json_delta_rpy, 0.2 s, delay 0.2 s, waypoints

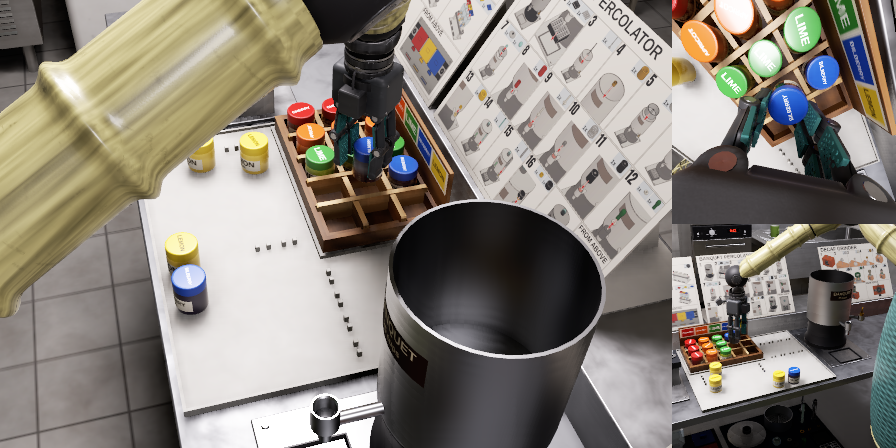R 820 21 113, 0 0 -100, 36 -93 0, 42. Camera 232 -666 842, 45 56 -69, 80 -60 2

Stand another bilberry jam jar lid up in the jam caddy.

{"arm": {"position": {"x": 0.4, "y": -0.1, "z": -7.3}, "rotation": {"roll": 0.3, "pitch": -0.3, "yaw": 0.4}, "grip": 0.30}}
